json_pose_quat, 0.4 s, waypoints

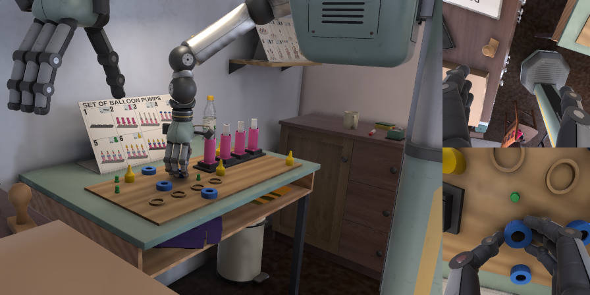R 522 -185 33, 0 0 -100, -22 97 0, 36, tips 0 -25 145, 23 19 145, 0 29 147, -23 19 145. L 333 354 323, 0 0 -100, 0 -100 0, 126, tips 0 76 145, 23 -74 147, 0 -74 147, -23 -74 147. Base. Camera -74 724 398, 44 -86 -26, -88 -47 5
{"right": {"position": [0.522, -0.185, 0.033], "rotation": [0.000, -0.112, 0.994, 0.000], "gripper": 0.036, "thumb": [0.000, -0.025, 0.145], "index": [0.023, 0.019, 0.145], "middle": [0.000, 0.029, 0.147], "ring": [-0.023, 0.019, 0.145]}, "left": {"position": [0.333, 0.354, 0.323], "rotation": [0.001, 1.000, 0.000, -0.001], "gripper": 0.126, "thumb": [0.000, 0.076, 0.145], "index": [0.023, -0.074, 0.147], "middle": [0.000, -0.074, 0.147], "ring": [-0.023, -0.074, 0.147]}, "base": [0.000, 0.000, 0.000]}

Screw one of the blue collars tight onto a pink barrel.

{"right": {"position": [0.515, -0.226, 0.156], "rotation": [0.003, -0.228, 0.974, -0.001], "gripper": 0.022, "thumb": [0.000, -0.015, 0.142], "index": [0.023, 0.018, 0.145], "middle": [0.000, 0.015, 0.144], "ring": [-0.023, 0.018, 0.145]}}
